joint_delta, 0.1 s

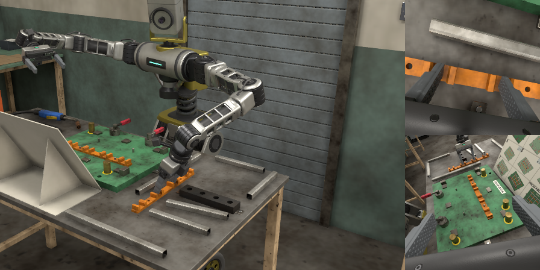R joints 100 73 -88 86 -25 82 -74, 437 -270 304, 2 91 -42, 100 -2 0, 110. L joints 83 77 -101 86 -65 65 -78, 426 398 27, 9 -41 -91, -98 -20 0, 80. Torso joints 363. Base. Camera 1321 1393 726, -68 -63 -36, -69 73 2

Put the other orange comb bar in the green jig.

L500500500500500500500479 B500500500
